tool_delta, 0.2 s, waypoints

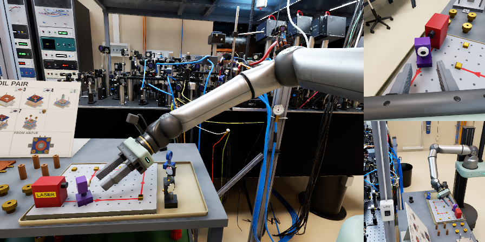R -183 275 408, -70 50 -51, -59 -1 80, 41. Camera 334, 1 27 96, 100 -4 0

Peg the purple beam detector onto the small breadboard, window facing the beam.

R511500485500490500500
